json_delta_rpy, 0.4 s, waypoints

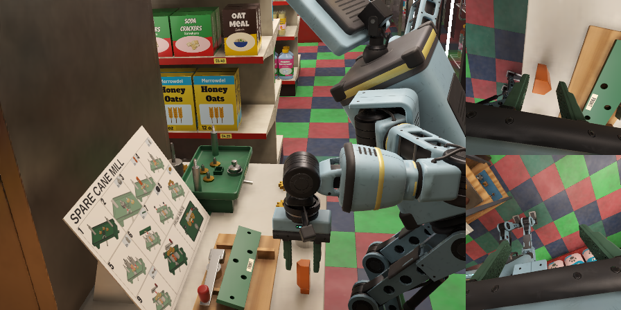R 293 -318 298, 0 0 -100, 0 -100 0, 110. L 140 630 68, 0 0 -100, 98 21 0, 45. Base. Camera -130 1450 741, 40 -80 -44, -91 -42 -7

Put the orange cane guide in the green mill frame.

{"right": {"position": {"x": 0.0, "y": -0.1, "z": 0.2}}, "left": {"position": {"x": 0.0, "y": -0.3, "z": -12.5}, "rotation": {"roll": 0.1, "pitch": 0.0, "yaw": 0.0}}, "base": {"forward": 0.0, "left": 0.1, "turn_left": 0.0}}
